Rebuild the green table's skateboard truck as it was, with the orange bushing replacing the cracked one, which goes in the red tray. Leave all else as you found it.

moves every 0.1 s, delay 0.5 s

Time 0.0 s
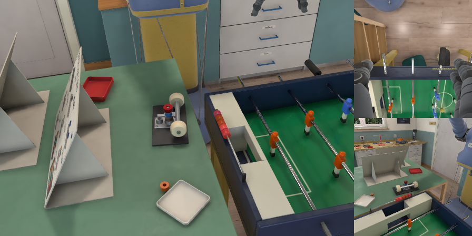C539 R582638575499600500599501512152t500408677i515590678m485590678e474530576

R500499501
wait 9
B502503499
B507511496
B515521492
B522531488
B528540485
B532546482
B535550480
B536551480
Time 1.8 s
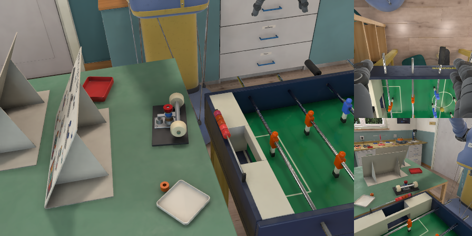C539 R583637573500600500599500511152t500408677i515590678m485590678e477530574

B535550481
B533548482
B529542484
B524534487
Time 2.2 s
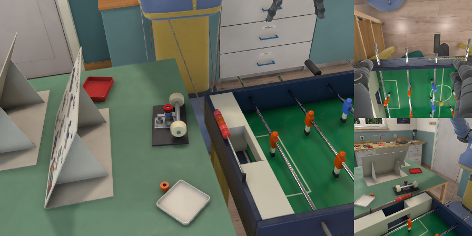C539 R597638556499600500600501506152t500408677i515590678m485590678e491531562

B517525491
B510515495
hold
hold
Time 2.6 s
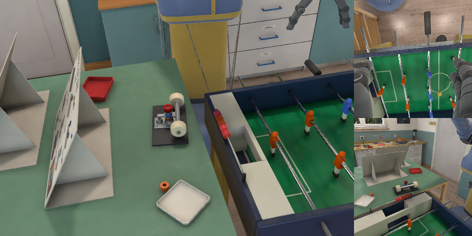C539 R612638535499600501600501500152t500408677i515590678m485590678e504530550

hold
hold
hold
hold
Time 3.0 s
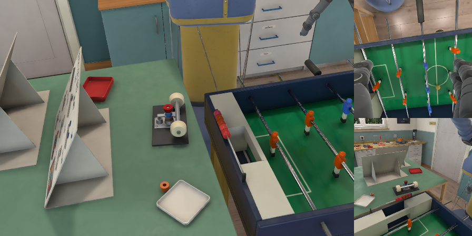C539 R616638529499600501600501498152t500408677i515590678m485590678e509530545

hold
hold
R493500500t500507500i500493500m500493500e495493502
R485502497t500512500i500488500m500488500e488487504
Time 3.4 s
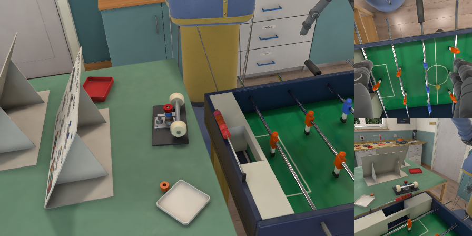C539 R616638529499600500600501498152t500408677i515590678m485590678e509530545

R474503495t500511500i500489500m500489500e477490499
R464505493t500509499i500490499m500490499
R457505490t500507499i500489499m500489499
R452507489500500500500t500506500i500489500m500489500
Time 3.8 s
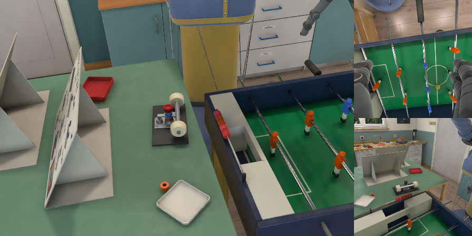C539 R616638529499600500600501498152t500409677i515590678m485590678e508529546

R451507489t500506500i500488500m500488500e456501492
R451507490t500507500i500488500m500488500e457500494
R452507490t500508500i500488500m500488500e457502495
R453508489t500508500i500488500m500488500e458504496
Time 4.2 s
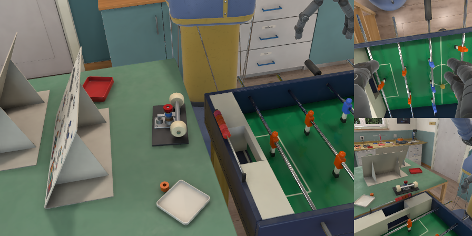C539 R603640526499600500600501498128t500423677i515574678m485574678e495526543

R453508489t500509500i500488498m500488498e458504497
R453507489t500509500i500488493m500488493e458504499
R453507489t500510500i500488487m500488487e459504500
R453507489t500510500i500487485m500487485e459505502
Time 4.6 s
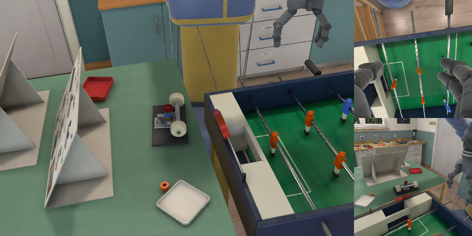C539 R582644520500600500600500498105t500432677i515559678m485559678e475527540

R452507489t500510498i500490490m500490490e459505503
R452508489t500512490i500497495m500497495e460506504
R453507489t500512485i500498498m500498498e461505505
R453508490t500512485e462506507
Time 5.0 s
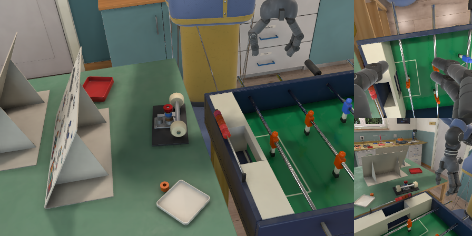C539 R561648515500600500600500498078t500442677i515543673m485543673e456528540

R453508490499500501500t500509495i500498499m500498499e461507508
R453507489t500504504i500493498m500493498e462507509
R452507489t500496503i500499500m500499500e463506510
R453507489t500499496i500501501m500501501e464507510
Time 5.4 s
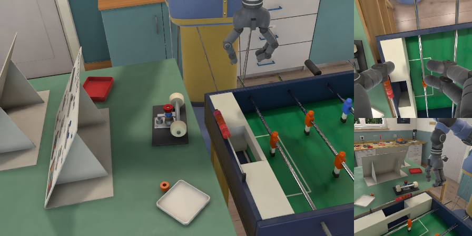C539 R540651509500600500600500498052t500457671i515532660m485532660e438530541

R453507489t500501494e465508511
R453507489t500500497i500501500m500501500e466508512
R453507489t500505498i500495498m500495498
R453506489t500502500i500501500m500501500e465516511
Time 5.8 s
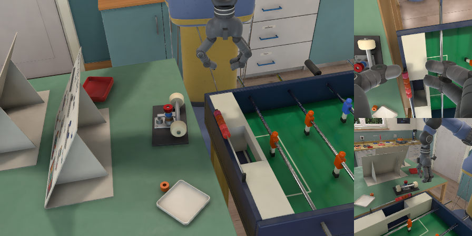C539 R519655504500600500600500498038t500467664i515528659m485528659e421532546

R456507490e468517510
R463506492t500499500i500503501m500503501e475512510
R475503495e485506507
R484501497e491504504
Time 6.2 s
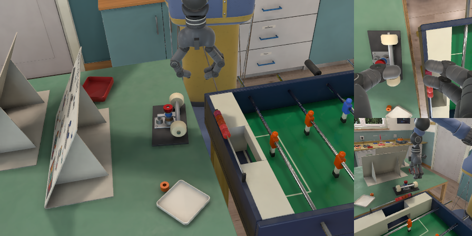C539 R498659499500600500600500498041t500466659i515530660m485530660e406535551

R493500499e495502502
hold
R501499500500500500500
hold
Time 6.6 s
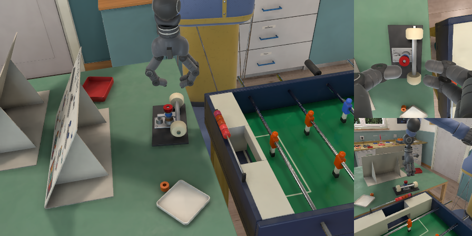C539 R480662494500600500600500498040t500468659i515530660m485530660e395540555

R501499501t500501500i500499500m500499500
R501504500
R500511498
R500520497
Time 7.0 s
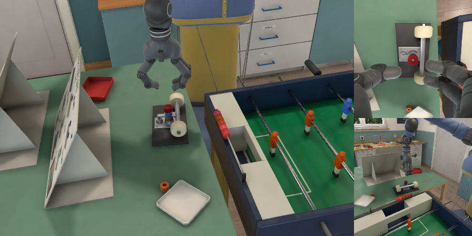C539 R477663494500600500600500498040t500468658i515530660m485530660e394540556

R500525497
R500527498e501516491
R500526499e501515492
R501523501e500515493
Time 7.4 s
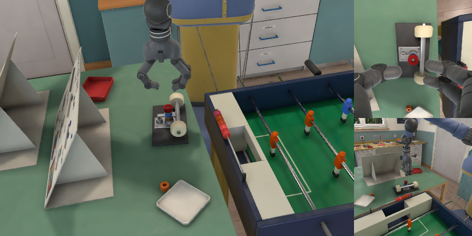C539 R476664493500600500600500498039t500469658i515530660m485530660e394542555

R501518501e500513495
R501512501
R501508501
R501503501
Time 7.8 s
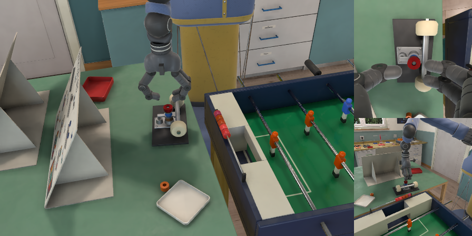C539 R476676491500600500600500498038t500469658i515530660m485530660e395548551

hold
hold
hold
hold
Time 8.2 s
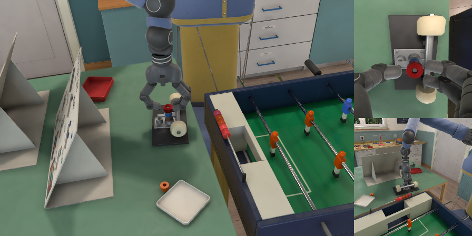C539 R476683492500600500600500498038t500469658i515530660m485530660e395552549

hold
R502497501
hold
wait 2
Rt500505500i500495500m500495500
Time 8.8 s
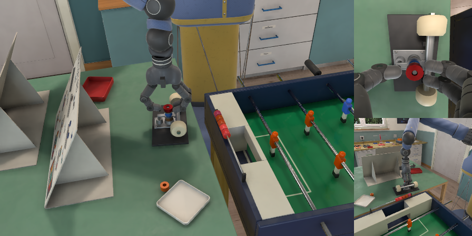C539 R476684492500600500600500498038t500469658i515530660m485530660e395552549

R500499501
Ri500495500m500495500
Rt500503500i500495500m500495500
Ri500495500m500495500
Rt500503500i500495500m500499500
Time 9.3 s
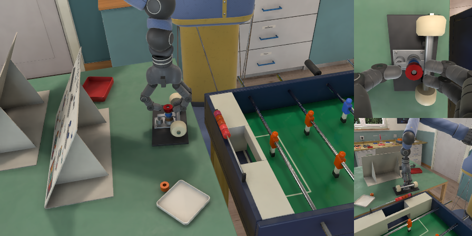C539 R476684492500600500600500498036t500470658i515528660m485528660e395552549

Rt500503500i500501500m500501500
Rt500501499i500499499m500498499
Rt500503497i500497498m500495498
Ri500495498
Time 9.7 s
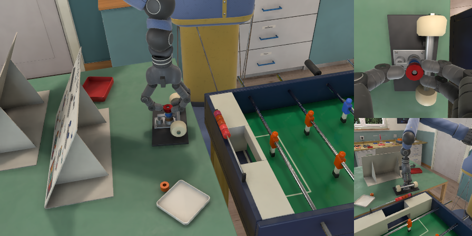C539 R476684492500600500600500498025t500475659i515522660m485523660e395552549

Rt500504498m500495498
Ri500496499m500495499
Ri500496499
Rt500505499
Rt500505498i500495498m500495498
Rt500506498
R500498500500497500500m500494498
R500498500500493500500
R501498501500487500500i500494498
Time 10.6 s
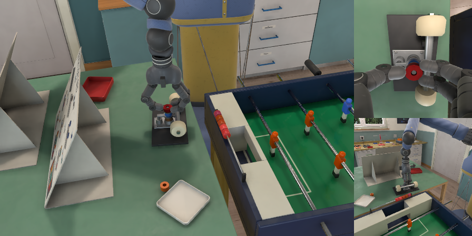C539 R476684492500600500600500498022t500476658i515520660m485521660e395552549

R501498501500481500500t500506497
R501498501500472501500t500507497e505493499
R501498501499464501500m500494497
R502498501499457500500e508489500
R501498501500452500500
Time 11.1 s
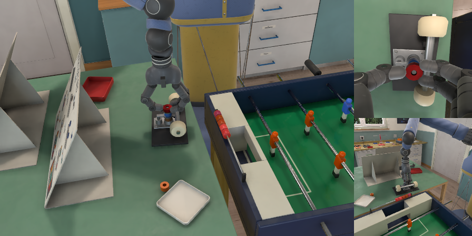C539 R476684492500600500600500509021t500476658i515520660m485520660e395552550

R501498501500451501500
R500498501500451501500e509489500
R501498500500451500500
R501499501499451500500e509488501
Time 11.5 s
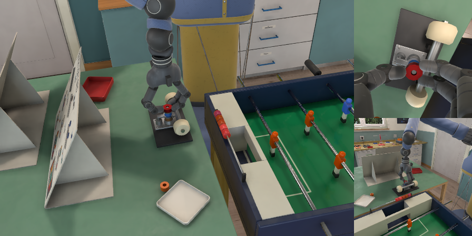C539 R476684491500600500582500557021t500476658i515520660m485520660e397547550

R501499501499451500500
R501498501500451500500e511487500
R501498500500451500500
R501498500499451501500
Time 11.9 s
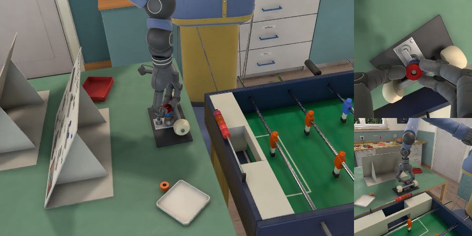C539 R476684491500600500523500597021t500476658i515520660m485520660e401542550

R501499501499451501500e513488500
R502499501500451500500
R502498501500451500500e514488500
R501499501500451500500
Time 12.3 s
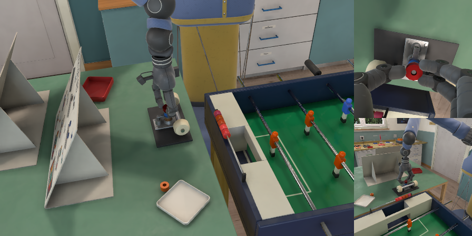C539 R476684491500600500451500587021t500476658i515520660m485520660e406535551

R501499501500451500500e515488500
R501498501499452500500
R501498501499453500500e506497500
R501499501500453500500e500503498
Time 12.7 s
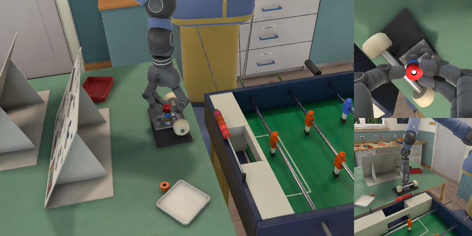C539 R476684491500600500405500532021t500476658i515520660m485520660e412529551

R501499501500454500500e498504498
R501499501499461501500e492510497
R501498501499470501500e485517497
R501498500500483500500
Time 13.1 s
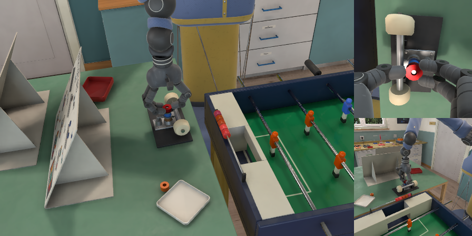C539 R476684491500600500408500461021t500476658i515520660m485520660e417524552

R501499500
R502499501500499500500
Rt500505498i500496498m500496498
hold
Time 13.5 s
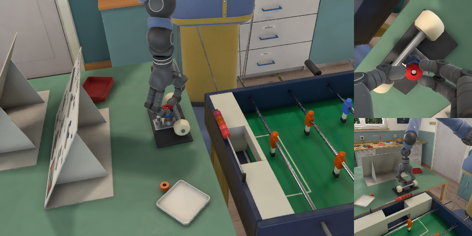C539 R476684491500600500447500415021t500476658i515520660m485520660e414527552

hold
Re494508497
R500499501500499500500e491512497
R500499501500498500500e491512497
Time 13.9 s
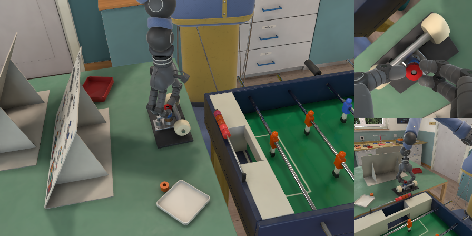C539 R476684491500600500449500414021t500476658i515520660m485520660e413528552

R501498501500497500500m500495499e492512497
R501499501500496501500i500495498e493511497
R501499501500495501500e493511498
R501498501500495500500e492511498
R501498501500496500500t500506497m500494497e492510498
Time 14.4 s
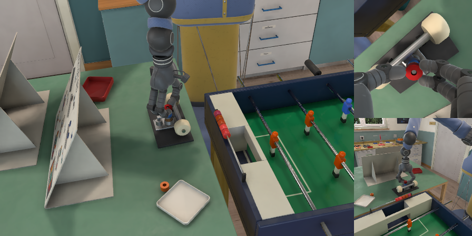C539 R476684491500600500450500413021t500476658i515520660m485520659e410530551

R501499501500497500500m500495498
Rt500505498i500496498
hold
hold
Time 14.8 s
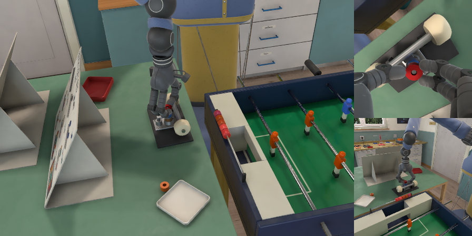C539 R476684491500600500455500411021t500476658i515520660m485520660e407534551

Rt500502499i500498499m500498499
Rt500500499i500499500m500499500
R501499501500501500500t500499500i500501500m500501500
R501499501500502500500t500497500i500503500m500503500
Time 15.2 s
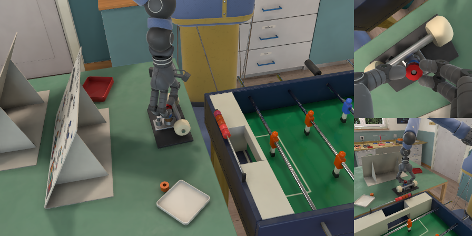C539 R476684491500600500458500409022t500476658i515520660m485520660e406535551

R501499501500504500500t500496500i500504500m500504500e495509498
R501499501500508500500i500504500m500504500e490515498
R500498500500520500500t500499500m500503500e486522497
R500498500500532500500i500502500m500502500
R500499501500541500500
R501498501500546500500i500501500
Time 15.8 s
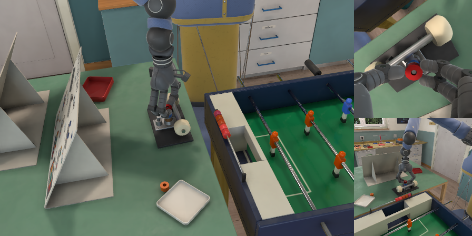C539 R477684491500600500454500411029t500472658i515523660m485524660e405536551

R501498500500548500500
R500499500500549500500e493514498
R500500501500549500500
R500498501500549500500
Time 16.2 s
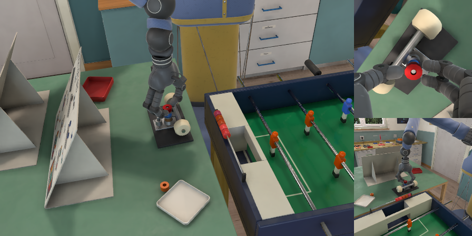C539 R476684491500600500417501444032t500472658i515526660m485526660e400544550

R500498501500548500500e494514498
R500499501500548500500
R500499500500549500500
R500499501501549500500e494513499
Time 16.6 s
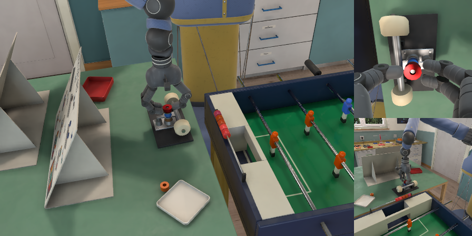C539 R476684491500600500401500515032t500472658i515526660m485526660e396550550

R501498502500548500500
R501498502500546500500e498504500
R501499502500545500500
R501499502500546500500e497508499
